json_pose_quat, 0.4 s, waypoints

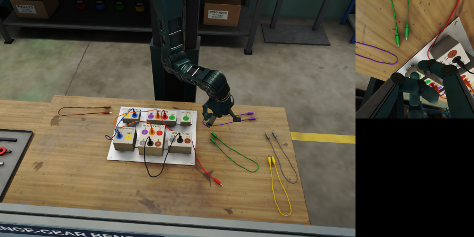R 276 195 960, -1 -27 -96, 31 -92 25, 25, tips 0 30 107, 14 8 152, -14 8 152. Base. Camera 1019 159 1866, -63 -8 -77, -13 99 0
{"arm": {"position": [0.276, 0.195, 0.960], "rotation": [0.134, 0.978, 0.155, -0.026], "gripper": 0.025, "thumb": [0.000, 0.030, 0.107], "index": [0.014, 0.008, 0.152], "middle": [-0.014, 0.008, 0.152]}, "base": [0.000, 0.000, 0.000]}

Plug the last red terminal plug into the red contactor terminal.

{"arm": {"position": [0.357, 0.231, 0.959], "rotation": [-0.111, 0.993, -0.036, -0.001], "middle": [-0.014, 0.008, 0.153]}}
